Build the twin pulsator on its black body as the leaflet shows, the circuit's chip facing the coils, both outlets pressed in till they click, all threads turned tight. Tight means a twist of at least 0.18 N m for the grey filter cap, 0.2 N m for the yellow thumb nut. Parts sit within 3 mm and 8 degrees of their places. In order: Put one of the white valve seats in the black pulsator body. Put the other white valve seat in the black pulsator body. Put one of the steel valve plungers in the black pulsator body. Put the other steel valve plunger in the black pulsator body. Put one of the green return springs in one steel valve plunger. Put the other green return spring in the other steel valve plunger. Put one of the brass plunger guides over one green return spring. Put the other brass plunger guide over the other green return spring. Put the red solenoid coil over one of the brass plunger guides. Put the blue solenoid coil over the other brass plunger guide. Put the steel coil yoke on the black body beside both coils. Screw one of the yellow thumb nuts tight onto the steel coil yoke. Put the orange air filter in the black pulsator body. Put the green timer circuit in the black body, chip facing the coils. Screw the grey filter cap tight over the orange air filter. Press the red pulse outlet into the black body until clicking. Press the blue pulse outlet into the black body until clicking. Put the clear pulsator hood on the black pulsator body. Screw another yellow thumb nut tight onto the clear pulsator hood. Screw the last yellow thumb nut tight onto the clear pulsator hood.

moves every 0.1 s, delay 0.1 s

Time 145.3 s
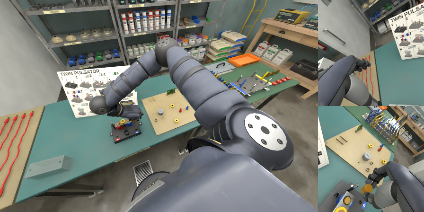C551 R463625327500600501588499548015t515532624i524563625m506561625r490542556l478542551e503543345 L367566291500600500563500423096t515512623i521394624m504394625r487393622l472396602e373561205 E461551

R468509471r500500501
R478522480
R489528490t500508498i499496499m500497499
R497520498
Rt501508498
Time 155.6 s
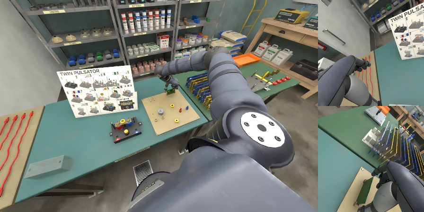C551 R524640406500600500592500540056t515499625i515596626m506544574r490540566l478539560e557553353 L367565291500600500563500423096t515512623i521394624m504394625r487393622l472396602e373560205 E461551

hold
hold
Rt500503500i500497500
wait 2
Rt500503499i500498499
Ri500498499
Rt500503500i500497500
Rt500506500i500494500
Rt500506500
Ri499500500
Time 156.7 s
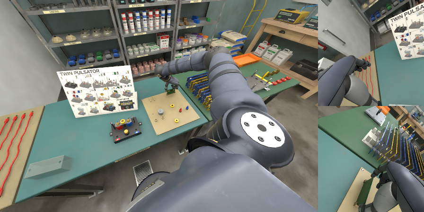C551 R524640406500600500592500540045t515506624i516588625m506544574r490540566l478539560e557553353 L367565291500600500563500423096t515512623i521394624m504394625r487393622l472396602e373560205 E461551

Rt500503500i500497500r500500499l501500499
Rt500507500i500491500m500500497r500500497l501500497
R500500500t500507500i500489500
R500499500t500510500i500489500m500500497r500500497l501500497
R500497500i501490500m500500497r500500497l501500497
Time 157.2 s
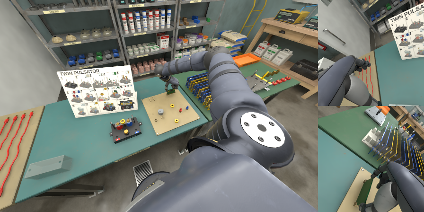C551 R524640406500600500592500540044t515507624i515587625m506544572r490540564l479539557e557553353 L367565291500600500563500423096t515512623i521394624m504394625r487393622l472396602e373560205 E461551

R500496500m500500497
R500496500m500500497r500500497l500500498
Rm500500497r500500497l500500498
hold
Rm500500497r500501497l500501498
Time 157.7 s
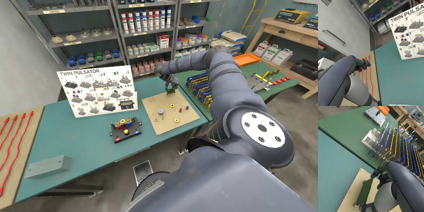C551 R524638406500600500592500540044t515507624i515587625m506544567r491540559l479539554e557552353 L367565291500600500563500423096t515512623i521394624m504394625r487393622l472396602e373560205 E461551

hold
Rm500500497r499501498
R499493499
R498481498m500501498r499501499l500501499
R490476490
R475482477
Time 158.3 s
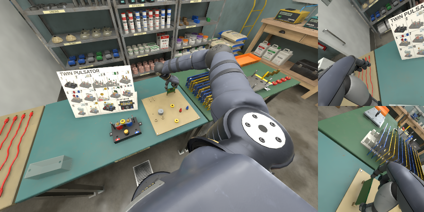C551 R523633406500600500592500540044t515507624i515587625m506544563r490541557l478541552e559549352 L367565291500600500563500423096t515512623i521394624m504394625r487393622l472396602e373560205 E461551

R464489468r500502499
R460493465
R460494465500500500500e477494503
R461494465
R461494466
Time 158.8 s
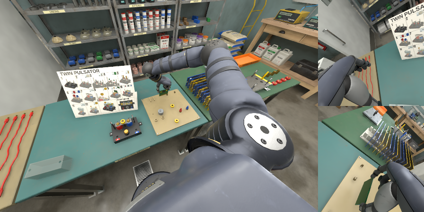C551 R504628388500600501592500540044t515507624i515587625m506545563r490543556l478541551e548547354 L367565291500600500563500423096t515512623i521394624m504394625r487393622l472396602e373560205 E461551

R461495465
R461494465
R461494465
R461494465500500501500
R461494465e462496495
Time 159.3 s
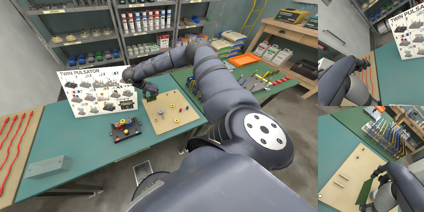C551 R486625371500600501592500540044t515507624i515587625m506545563r490543556l478541551e535547354 L367565291500600500563500423096t515512623i521394624m504394625r487393622l472396602e373560205 E461551

R461494465e459490492
R461494465500500500500e457490489
R461494465e459494487
R461494465e457491483
R461494465e458493481
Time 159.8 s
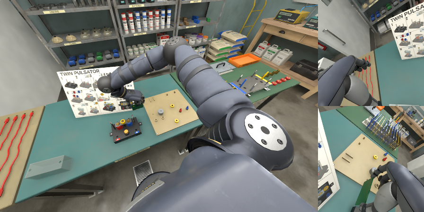C551 R463622350499600501592500540044t515507624i515587625m506545563r490543556l478541551e509543347 L367566291500600500564500423096t515512623i521394624m504394625r487393622l472396602e373560205 E461551

R461493465500500501500e461498480
R467501471
R478513481
R489517490
R497510497
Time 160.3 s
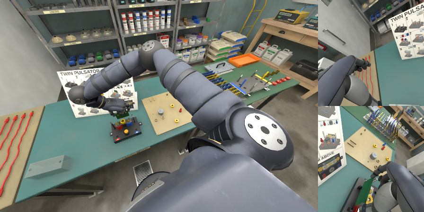C551 R446624336499600501592500540044t515507624i515587625m506545563r490543556l478541551e494546339 L367566291500600500563500423096t515512623i521394624m504394625r487393622l472396602e373560205 E461551

hold
hold
hold
R497500498503500492500
R494502497505500485500
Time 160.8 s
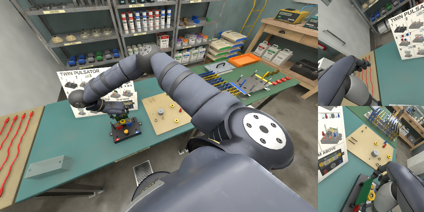C551 R446625336500600502592499540044t515507624i515587625m506545563r490543556l478541551e491547337 L367566291500600500563500423096t515512623i521394624m504394625r487393622l472396602e373560205 E461551

R495505496504500489500
R498507498502500496500
R499505499
R499502500
R501502501498500505500
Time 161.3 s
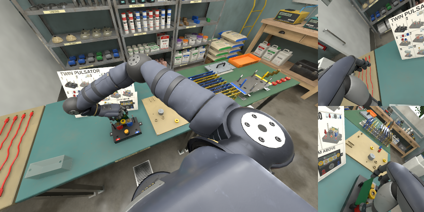C551 R444627334513599507591485539044t515507624i515587625m506545563r490543556l478541551e485550332 L367566291500600500563500423096t515512623i521394624m504394625r487393622l472396602e373560205 E461551

R503504501496500509500
R505503502496500509500
R505502502497500506500
R502501501499500503500
hold
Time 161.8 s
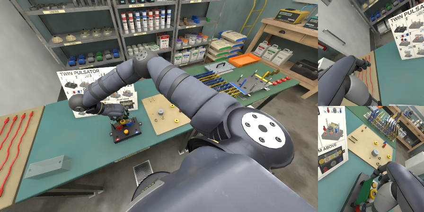C551 R446629335501600501592498540044t515507624i515588625m506545563r490543556l478541551e491549337 L367566291500600500563500423096t515512623i521394624m504394625r487393622l472396602e372560205 E461551

hold
hold
R501506500
R501512500
R501513500
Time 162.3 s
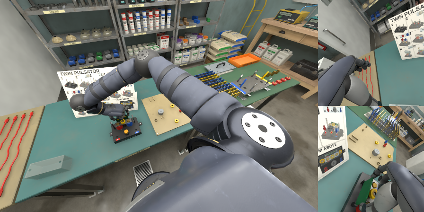C551 R446631335501600502592498540044t515507624i515588625m506545563r490543556l478541551e491551337 L367566291500600500563500423096t515512623i521394624m504394625r487393622l472396602e373560205 E461551

R501510500
R501506500
hold
R500500500
hold
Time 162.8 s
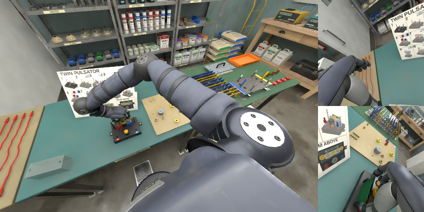C551 R446634335501600502592498540045t515506624i515589625m506545563r490543556l478541551e491552337 L367566291500600500563500423096t515512623i521394624m504394625r487393622l472396602e373560205 E461551

Rt501507500i500492500
Rt500502500i500497500
Rt500499500i500501500
Rt500498500i500502500
Rt500497500i500503500
Rt500496500i500504500
Ri500503500m500500501r500499501l500500501
Ri500501500m500499505r500498504l500500503
R500497500m500499506r500499503l500499503
R500486500t500499500m500500506r500498506l501498505
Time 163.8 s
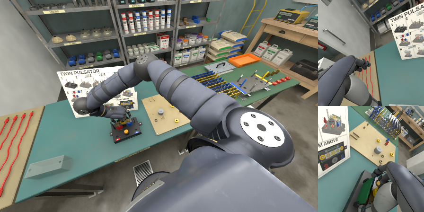C551 R446634335501600502592498540051t515502624i515593625m506544565r490542558l478541553e491552337 L367566291500600500563500423096t515512623i521394624m504394625r487393622l472396602e373560205 E461551

R503476503500499500500m500500506r500499504l500499503
R516481514499497500500m500500505r500500504l500500503
R530492526499496500500r500500503l500500502
R540503533500495500500m500500502
R543509534500495500500r500500502
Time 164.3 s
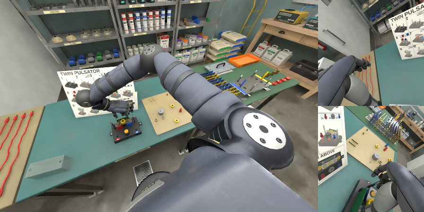C551 R454627343501600501590499544052t515501624i515593625m506544573r490541564l478540558e503546345 L367566291500600500563500423096t515512623i521394624m504394625r487393622l472396602e373560205 E461551

R545511530499495500500r500500502l501500501
R547511525500495500500
R550511519500495500500e545494513
R552511513500494500500e545494510
R553511507500494500500l500499501
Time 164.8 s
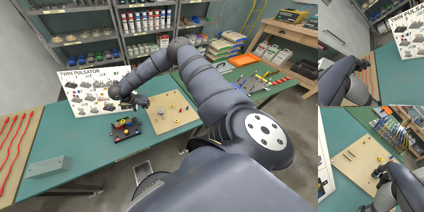C551 R479633356500600501585500552052t515501624i515593625m506544574r490541566l479540559e526544353 L367566291500600500563500423096t515512623i521394624m504394625r487393622l472396602e373561205 E461551

R552512502500495500500e551505506
R545513500499496500500e545511503
R535514500500497500500e539514501
R519509501500498500500e523511500
hold
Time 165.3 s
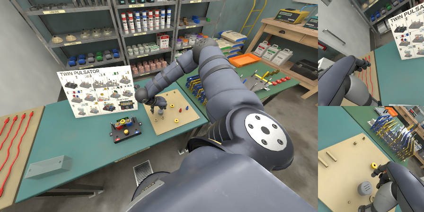C551 R502640358499600500581500559052t515501624i515593625m506544574r490541567l479539560e547549354 L367566291500600500563500423096t515512623i521394624m504394625r487393622l472396602e372560205 E461551

R500500500
hold
hold
Rt500498500i501502500m500500504
Rt500494500i504506500m499504522
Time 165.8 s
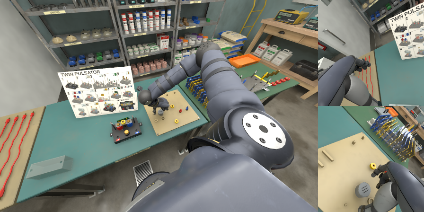C551 R503641358500600500580500560052t515501624i515593625m506544574r490541567l479539560e548550354 L367567291500600500563500423096t515512623i521394624m504394625r487393622l472396602e373561204 E461551

Rt500490499i506509500m499526543
Rt500489499i506508500m500551545
Rt500492499i505507499m501556528
Ri503504499m501536507
Rm501518500
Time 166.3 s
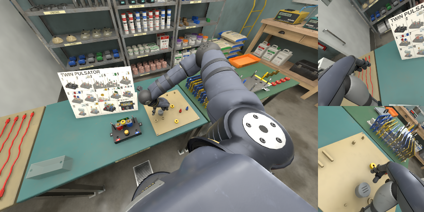C551 R503641358500600500580500559096t515488623i523604625m506596626r490541567l479539560e547550354 L367567291500600500563500423096t515512623i521394624m504394625r487393622l472396602e373561204 E461551

hold
R500500500t500504501i500493501m500494500
R500501500t500511501i500484501m500488500
Rt500514501m500489500
R501501500t500513500i500488500m500488500
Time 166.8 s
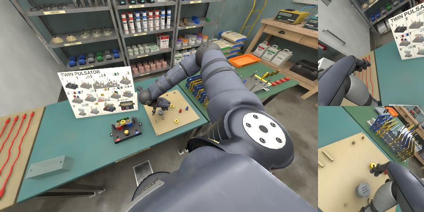C551 R503642358500600500580500559084t515495624i524594626m506596625r490541567l479539560e547550354 L367567291500600500563500423096t515512623i521394624m504394625r487393622l472396602e373561204 E461551

R501502501t500512500i500488500m500488500
Rt500513500i500488500m500488500
R501501500t500503500i500499500m500499500
R501501500t500507500i500499500m500498500r500500498l500501499
R501503500t500501500i500497500m500496500r500500499
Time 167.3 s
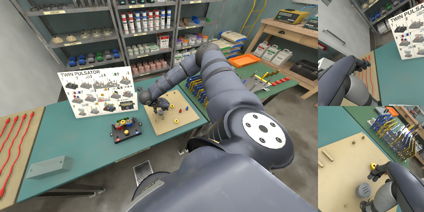C551 R503642358500600500580500559056t515511624i524581625m506584625r490541566l479539560e548550354 L367567291500600500563500423096t515512623i521394624m504394625r487393622l472396602e373561204 E461551

R500510500t500504500m500495500
R500517499t500503500i500497500m500495500r500500501l500500501
R500513500t500505500i500499500m500498500r500499500l501500500
Rt500502500m500498500l501500501
Rt500503500i500498500m500498500l501500500
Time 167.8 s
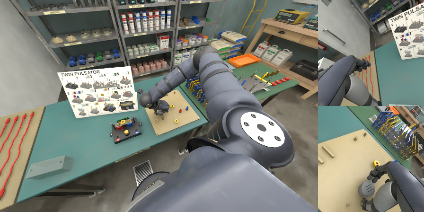C551 R503648358500600500580500559046t515517624i524577625m506578625r490540566l479539559e546553354 L367567291500600500563500423096t515512623i521394624m504394625r487393622l472396602e373561204 E461551

Rt500499500i501500500m500499500
Rt500503500i500496500m500496500r500501500
Rt500505500i500495500m500495500
Rt500505500i500495500m500495500
Rt500504500i500495500m500495500
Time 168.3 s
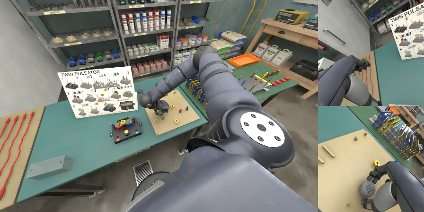C551 R503648358500600500580500559037t515520625i524573625m506573625r490540566l479539559e546553354 L367567291500600500563500423096t515512623i521394624m504394625r487393622l472396602e373561204 E461551

Rt500499500i500495500m500495500
Rt500501500i500499500m500499500
Rt500507499i499498499m500498499l500500499
Rt501514497i499496499m500497498r500500497l500500497
R500498499t501517496i499494498m500494497
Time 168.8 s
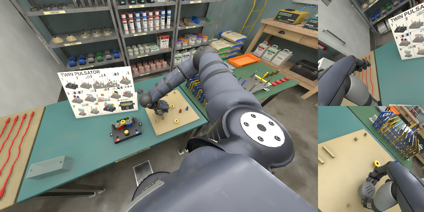C551 R503647358500600500580500559034t515521625i524570625m506570626r490540566l479539559e546553354 L367567291500600500563500423096t515512623i521394624m504394625r487393622l472396602e373561204 E461551

R498489496t501515497i499493499m500494498r500500497
R494479490i499491498m500492498r500500497l501500498
R485480476l501501498
R476487462r500500497l500501498
R471492456m500493498r500500497l500500498
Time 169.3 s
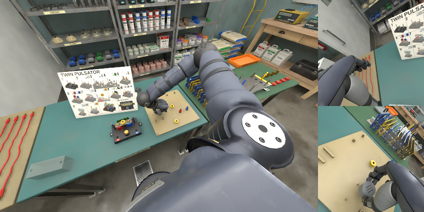C551 R500641353499600500580500559032t515523624i524570625m506570625r490540561l479540555e544551354 L367567291500600500563500423096t515512623i521394624m504394625r487393622l472396602e372561204 E461551

R468492457e456503497
R465492460i499493499r500501497l500501498e453503494
R462492463e452503491
R457492468e451503487
R454492474r499501499l500501498e449492483 Le500498500
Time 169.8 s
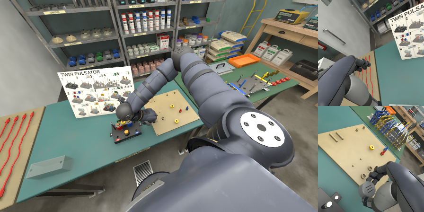C551 R480636329500600500580500560032t515523624i524570626m506570625r491541557l479541552e516553350 L367567291500600500563500423096t515512623i521394624m504394625r487393622l472396602e373561205 E461551

R451492478e451490480
R451493482e457498479
R458497485r500502499e466504481
R467502488
R482502494
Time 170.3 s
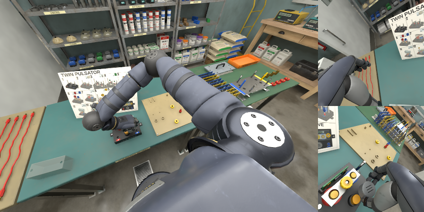C551 R457633319500600500580500559032t515523624i524570626m506570625r490543556l478542551e494552340 L367567291500600500564500423096t515512623i521394624m504394625r487393622l472396602e373561204 E461551

R494500499
hold
hold
hold
R500500500
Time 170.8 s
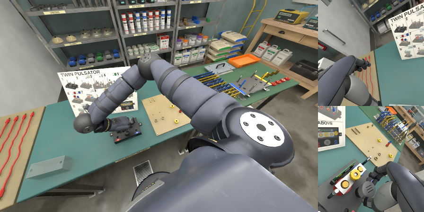C551 R453634318500600500580500559032t515523624i524570626m506570625r490543556l478542550e493553339 L367567291500600500563500423096t515512623i521394624m504394625r487393622l472396602e373561204 E461551

R501501500501500501500
R502503499503500502500
R502506499503500502500
R501507499
R500510500
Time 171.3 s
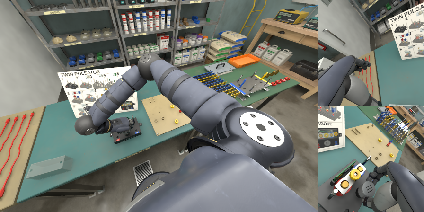C551 R454635318498600503580500559032t515523624i524570626m506570625r490543556l478542550e493553338 L367567291500600500563500423096t515512623i521394624m504394625r487393622l472396602e373561204 E461551

R500514500
R500513500500511500500
R500506500500532500500
R500502500500535500500
R501501500500520500500
